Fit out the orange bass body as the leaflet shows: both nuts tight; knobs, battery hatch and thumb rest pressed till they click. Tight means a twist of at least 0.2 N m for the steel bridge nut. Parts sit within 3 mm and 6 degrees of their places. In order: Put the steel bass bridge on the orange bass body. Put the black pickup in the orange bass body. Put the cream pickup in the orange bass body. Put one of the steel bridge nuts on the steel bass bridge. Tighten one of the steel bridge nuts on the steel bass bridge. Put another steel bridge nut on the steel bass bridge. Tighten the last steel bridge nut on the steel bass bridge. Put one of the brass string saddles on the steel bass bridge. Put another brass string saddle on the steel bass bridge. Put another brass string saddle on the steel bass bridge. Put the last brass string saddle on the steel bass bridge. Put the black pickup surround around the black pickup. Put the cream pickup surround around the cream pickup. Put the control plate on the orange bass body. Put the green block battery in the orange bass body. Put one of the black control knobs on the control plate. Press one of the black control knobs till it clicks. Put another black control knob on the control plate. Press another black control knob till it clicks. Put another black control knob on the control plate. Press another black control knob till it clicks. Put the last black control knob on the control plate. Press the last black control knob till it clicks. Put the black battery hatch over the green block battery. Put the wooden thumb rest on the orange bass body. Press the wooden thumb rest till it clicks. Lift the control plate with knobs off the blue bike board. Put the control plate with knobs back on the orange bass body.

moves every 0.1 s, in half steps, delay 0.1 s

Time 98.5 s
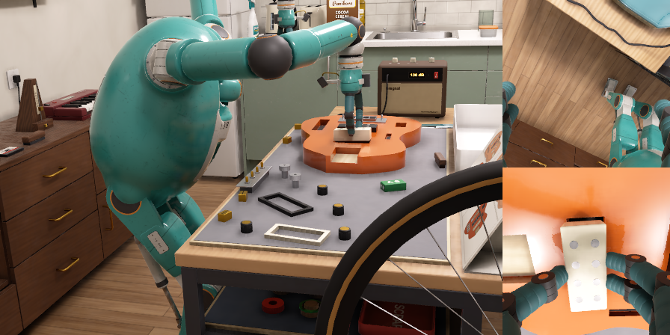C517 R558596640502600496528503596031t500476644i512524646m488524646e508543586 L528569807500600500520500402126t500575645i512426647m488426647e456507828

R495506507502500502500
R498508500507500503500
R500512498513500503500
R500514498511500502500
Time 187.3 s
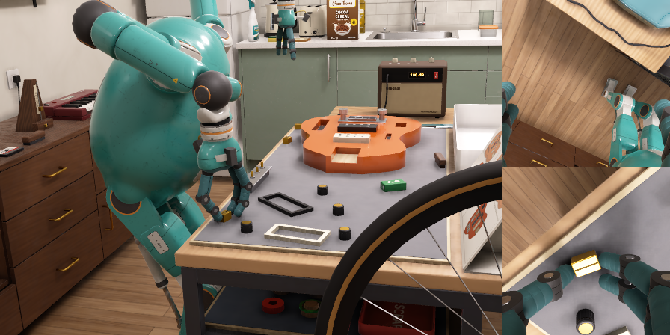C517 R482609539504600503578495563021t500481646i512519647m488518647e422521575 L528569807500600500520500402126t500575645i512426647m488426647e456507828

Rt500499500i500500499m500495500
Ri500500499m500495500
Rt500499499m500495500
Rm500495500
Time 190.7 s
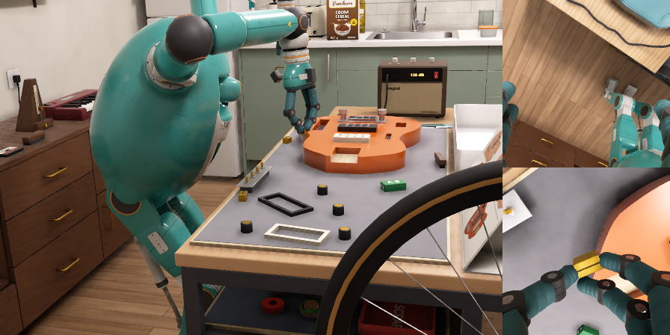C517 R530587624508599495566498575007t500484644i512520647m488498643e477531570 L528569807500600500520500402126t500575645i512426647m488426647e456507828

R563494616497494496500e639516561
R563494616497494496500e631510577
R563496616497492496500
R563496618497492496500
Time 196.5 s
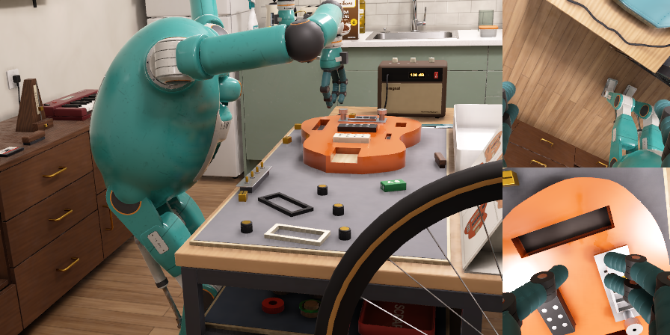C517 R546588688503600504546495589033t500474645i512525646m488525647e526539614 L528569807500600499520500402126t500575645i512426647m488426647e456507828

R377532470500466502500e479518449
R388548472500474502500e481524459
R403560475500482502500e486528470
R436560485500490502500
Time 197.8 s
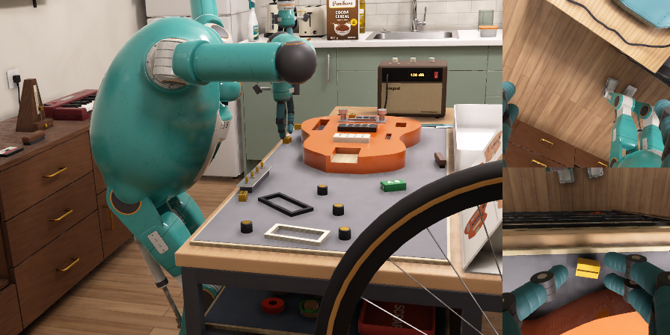C517 R518607682500600505523495597032t500475645i512524646m488524647e522549604 L528569807500600500520500402126t500575645i512426647m488426647e456507828

R500514500t500499500i500501500m500501500
Rt500499500i500500501m500501500
Ri500501501m500501501
Rt500503501i500497501m500496501
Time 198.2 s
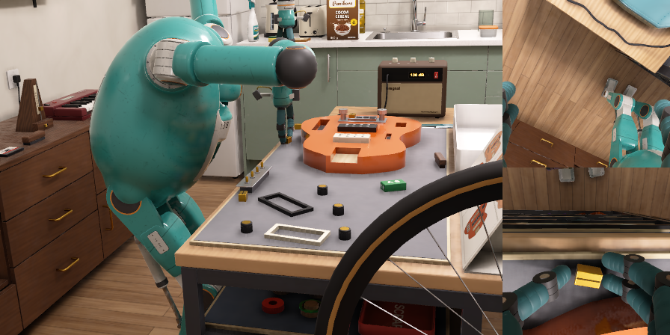C517 R518610682501600505521495598030t500476645i512523647m488523646e522551604 L528569807500600500520500402126t500575645i512426647m488426647e456507828

Ri500495500m500495500
Rt500504501i500494500m500494500
Rt500505500i500494500m500494500
Rt500506500i500494500m500494500
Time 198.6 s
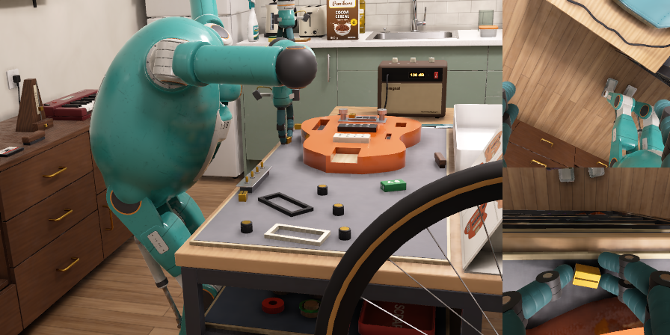C517 R518610682501600505521495598021t500480646i512518647m488518647e522551604 L528569807500600500520500402126t500575645i512426647m488426647e456507828

Rt500501500i500494500m500499500
Ri500494500
Rt500500499i500494500
Ri500494500m500499499
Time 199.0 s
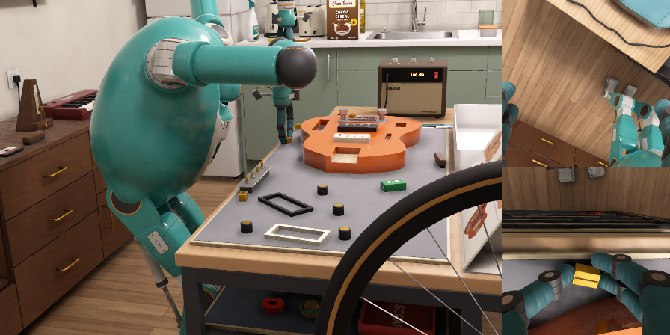C517 R518610682501600505521495598018t500480646i512511647m488519648e522551604 L528569807500600500520500402126t500575645i512426647m488426647e456507828

Ri500494499
Rt500504499i500498499m500496499
Rt500509498i500496498m500492498
Rt500513495i500494496m500489496
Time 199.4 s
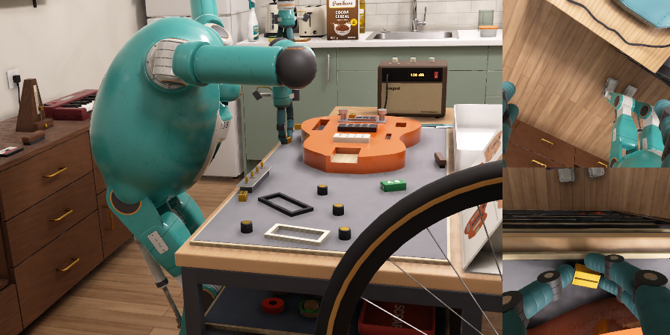C517 R518610682501600505521495598014t500481646i512506646m488518647e522551604 L528569807500600500520500402126t500575645i512426647m488426647e456507828

Rt500513495i500493497m500487496
Rt500512495i500494497m500486495
Rm500485495
hold
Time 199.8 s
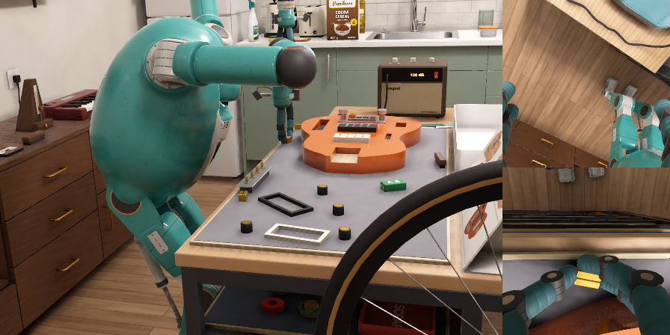C517 R518610682501600505521495598008t500484645i512499642m488519647e522551604 L528569807500600500520500402126t500575645i512426647m488426647e456507828

hold
R500478500
R504452499
R525428501500498500500
R550418504498496502500
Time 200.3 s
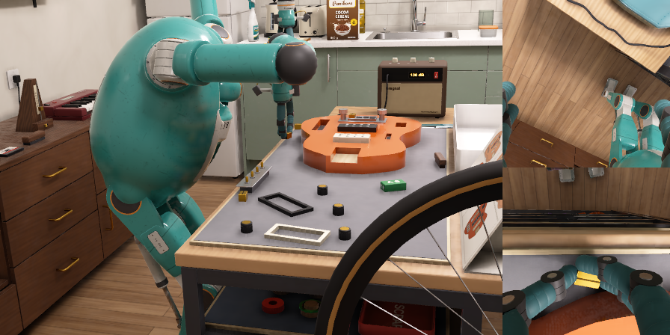C517 R519603682501600505521495598008t500484645i512499642m488519647e522546604 L528569807500600500520500402126t500575645i512426647m488426647e456507828

R581426508499492504500
R606446510500486508500
R623466511498482509500
R627480510498480509500
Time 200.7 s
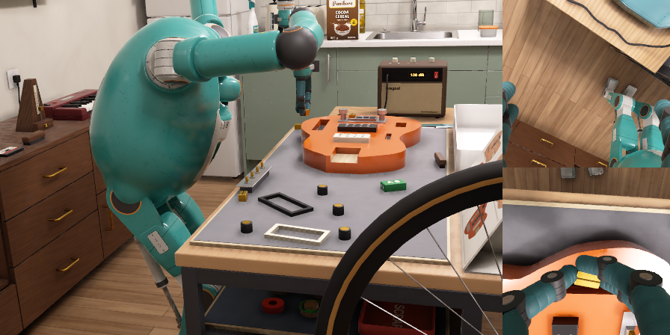C517 R537589683496600505514496599008t500484645i512499642m488519647e525541609 L528569807500600500520500402126t500575645i512426647m488426647e456507828

R627492512498480509500
R626500515497482507500e529500578
R620512518499486504500e526498584
R608522518498490502500e520502588
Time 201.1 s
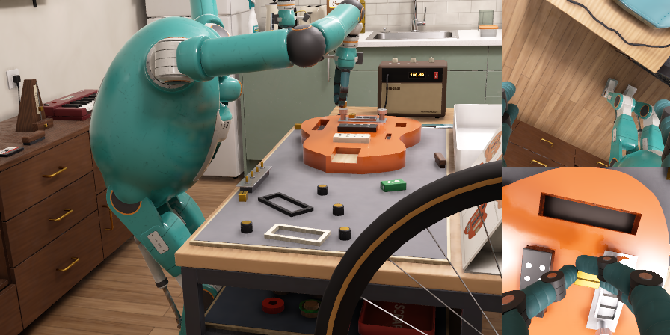C517 R564588686488599502500498600008t500484645i512499642m488519647e530541625 L528569807500600500520500402126t500575645i512426647m488426647e456507828

R579528516
R546530513
R520522508
hold
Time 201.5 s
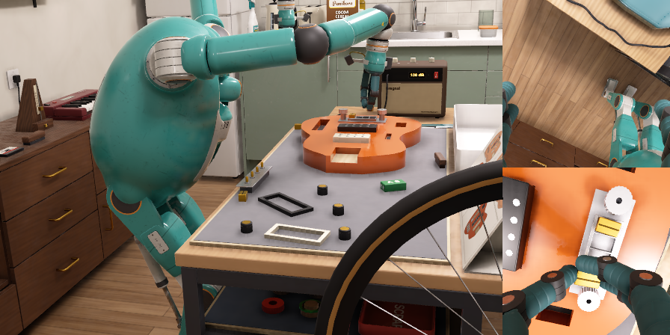C517 R578593689487599501497498600008t500484645i512499642m488519647e532543637 L528569807500600500520500402126t500575645i512426647m488426647e456507828

hold
hold
R500502500
R502506502t500510496m500484494
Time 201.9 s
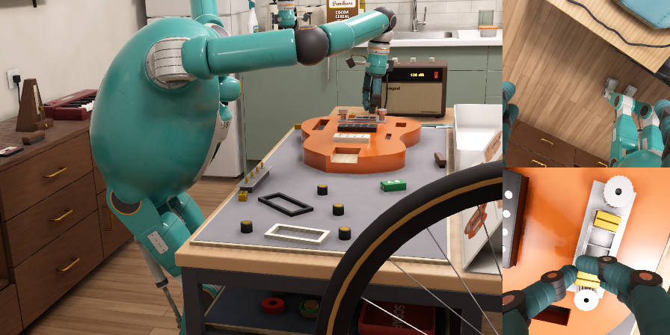C517 R579594689488599501497498600008t500484645i512499642m488519647e532543636 L528569807500600500520500402126t500575645i512426647m488426647e456507828

R503510504
R501512504
R499510504
R499508504
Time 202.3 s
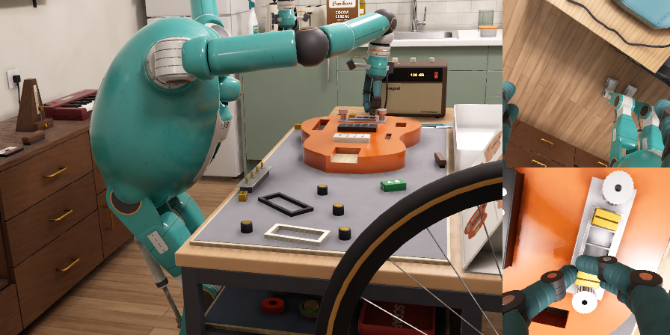C517 R579596690488599501497498600008t500484645i512499642m488519647e533544637 L528569807500600500520500402126t500575645i512426647m488426647e456507828

R501506504
R503504504
R505502505
R502504502504500489500
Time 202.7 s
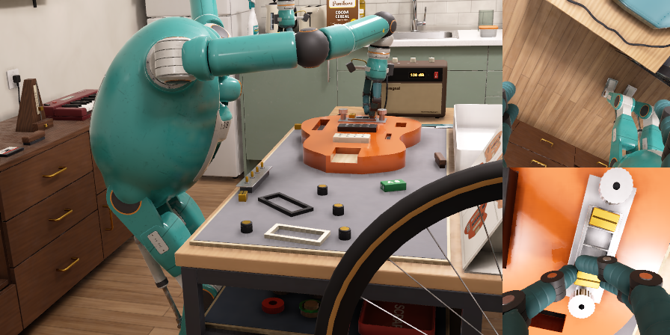C517 R579597691488599501497498600008t500484645i512499642m488519647e533545638 L528569807500600500520500402126t500575645i512426647m488426647e456507828

R498506498508500478500
R493508495509500476500
R493508497507500484500
R498506498503500493500
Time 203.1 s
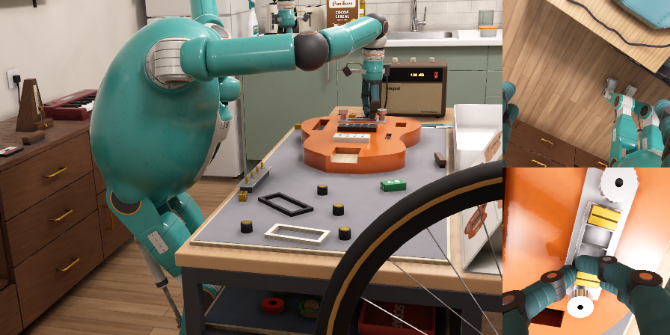C517 R579598691502600506496494600008t500484645i512499642m488519647e531546628 L528569807500600500520500402126t500575645i512426647m488426647e456507828

hold
R500504498500500500500
hold
Rt500510497m500486495
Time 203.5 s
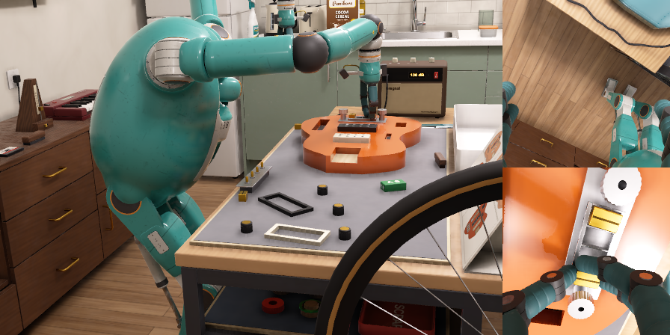C517 R579598691504600507496493600008t500483645i512499642m488518647e531547627 L528569807500600500520500402126t500575645i512426647m488426647e456507828

Rt500505499m500493498
Rt500499500m500499500
Rt500499500i500502500m500502500
Rt500498499i500503500m500503500
